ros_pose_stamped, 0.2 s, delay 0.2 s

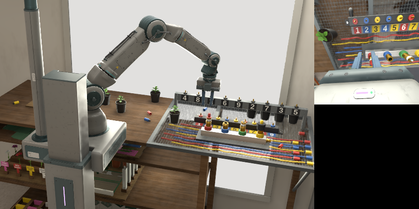R 454 -448 157, -1 -1 -100, 2 -100 1, 27. Base. Camera -1425 -669 962, 89 22 -40, 26 -97 3
pose: {position: {x: 0.4543, y: -0.4477, z: 0.1572}, orientation: {x: 1.000, y: 0.011, z: -0.004, w: 0.004}}
gripper: {position: 0.0266}
base: {forward: 0.0000, left: 0.0000, turn_left: 0.000}

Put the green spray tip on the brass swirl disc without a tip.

pose: {position: {x: 0.4864, y: -0.3482, z: 0.1574}, orientation: {x: 1.000, y: 0.011, z: -0.005, w: 0.002}}
